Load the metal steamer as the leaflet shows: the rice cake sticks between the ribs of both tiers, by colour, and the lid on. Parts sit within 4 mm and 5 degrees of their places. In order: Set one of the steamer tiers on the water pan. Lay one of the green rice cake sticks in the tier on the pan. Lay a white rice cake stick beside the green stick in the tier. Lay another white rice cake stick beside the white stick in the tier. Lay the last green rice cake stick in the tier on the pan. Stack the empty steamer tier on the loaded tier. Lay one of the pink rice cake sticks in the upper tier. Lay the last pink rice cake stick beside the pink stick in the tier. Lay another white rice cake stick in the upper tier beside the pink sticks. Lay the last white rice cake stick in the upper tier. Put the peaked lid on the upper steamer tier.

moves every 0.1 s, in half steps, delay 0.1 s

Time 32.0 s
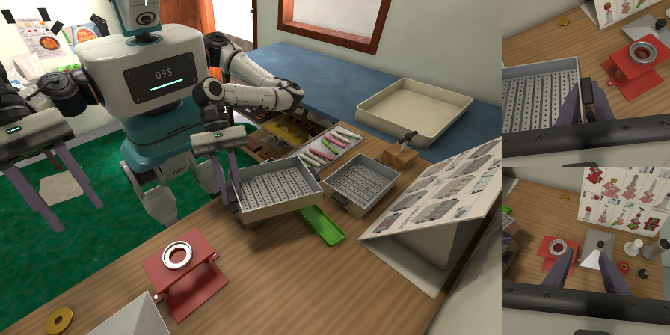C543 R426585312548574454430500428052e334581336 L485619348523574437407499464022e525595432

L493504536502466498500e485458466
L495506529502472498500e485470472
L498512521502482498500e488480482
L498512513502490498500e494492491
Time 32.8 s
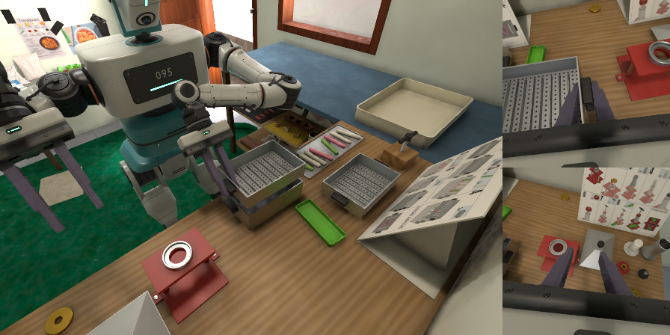C543 R426585312548574454430500428052e334581336 L483622357539574446420499440023e522588426

L500512500503500495500e502490498
L500524500e504480497
L500524500e506484501
L500518500e506486501
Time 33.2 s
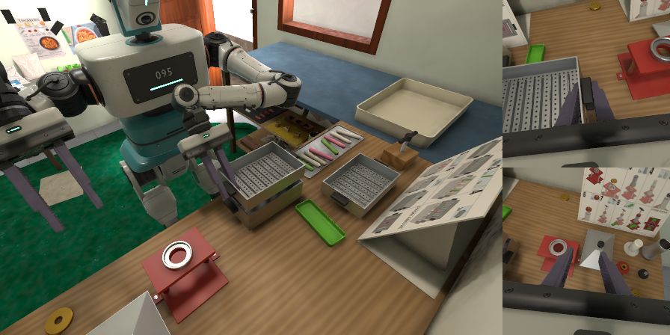C543 R426585312548574454430500428052e334581336 L483625356540574446420500440023e523586426

L500514500e504486499
L500514502e502492500
L500508502e502494500
Le502494500
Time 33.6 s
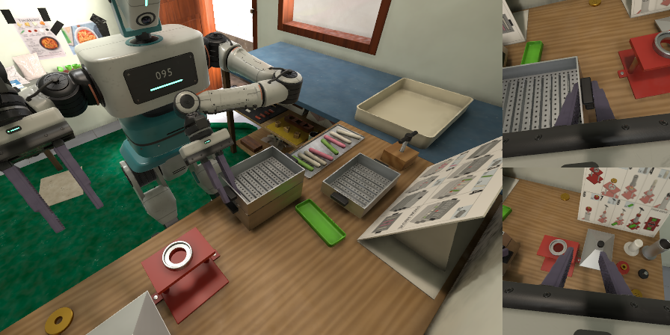C543 R426585312548574454430500428052e334581336 L483629356540574446420500440023e523584426

hold
hold
L500500500500500500515
hold
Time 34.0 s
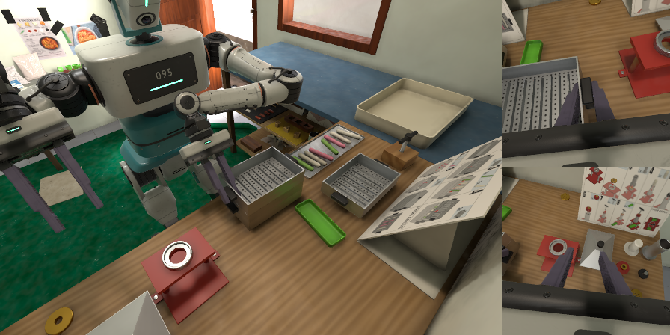C543 R426585312548574454430500428052e334581335 L483629356540574446420500440023e523584426

hold
hold
hold
hold
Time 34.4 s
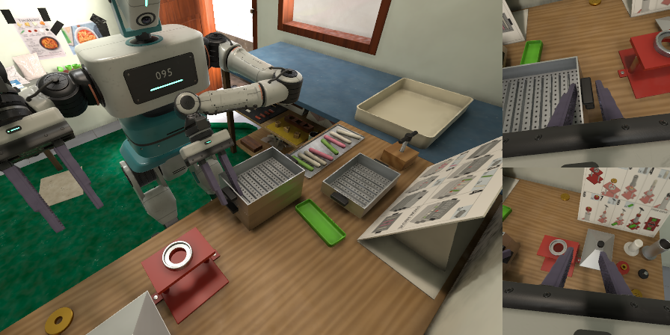C543 R426585312548574454430500428052e334581335 L483629356540574446420500440038e523584426

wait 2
L500478500e499470496
L500452500e503438495
L502426502e502412500
L509416506500502500487e509412513
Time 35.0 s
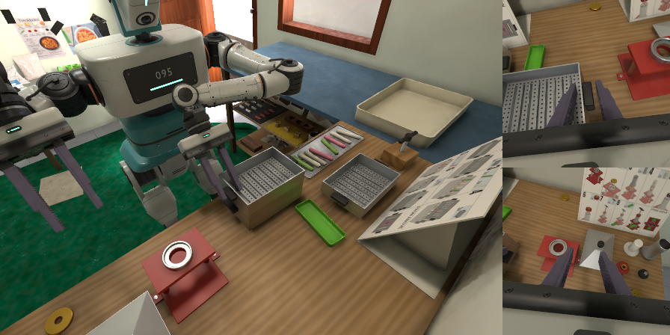C543 R426585312548574454430500428052e335581335 L484619357540574446420500440038e524572426

L537434523500504500500e533440545
L565464540502506502500e556472577
L581486550502508502500e564498598
L586494553500508500500
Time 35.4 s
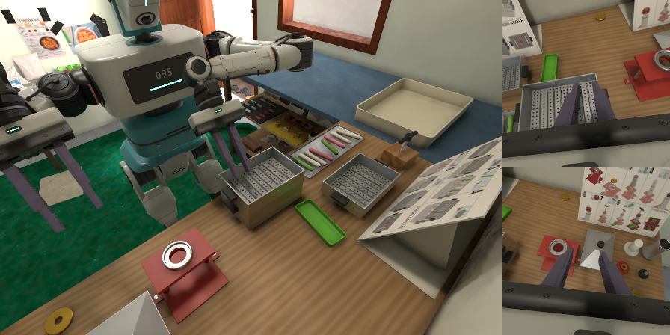C543 R426585312548574454430500428052e334581336 L496609364537575445417500444025e534564441

L586500555502506500500
L586500553502506500500
L586500553502508502500
L588502554502508502500
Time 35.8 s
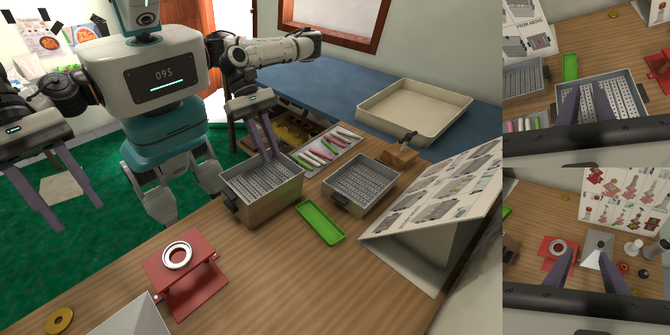C543 R426585312548574454431501428052e334581336 L515609376534575443414500449025e544568468

L588500554500508500500e502508628
L586502555500508500500
L586506555502508500500
L586514553502506500500
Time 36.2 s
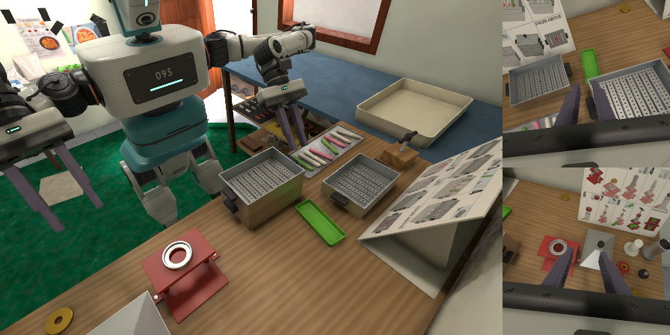C543 R426585312548574454431500428052e334581336 L535610388530576442411500455025e543570496

L583526549502506500500
L579538550500508500500
L577546548500508500500
L577550548502506500500
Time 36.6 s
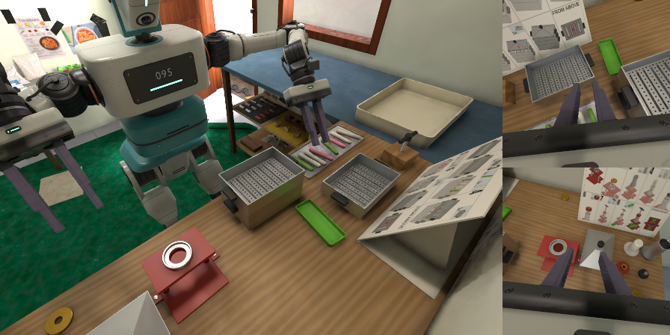C543 R426585312548574454430500428052e334581336 L552618399526576440408500460025e536573514

L574552547502506500500
L574550547500506500500
L570550546500506500500
L563550541502506500500
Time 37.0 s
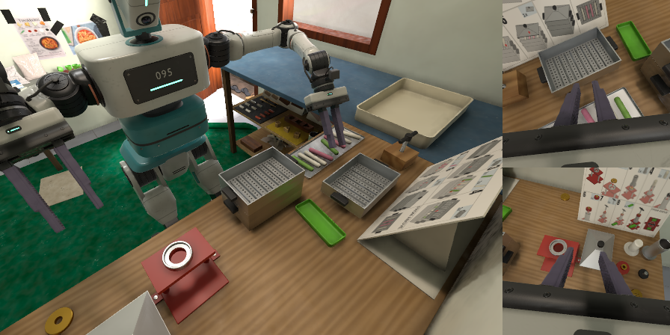C543 R426585312548574454430500428052e334581336 L569629409523576440407500464025e532574522

L542544527
L519534513
L505520505
hold
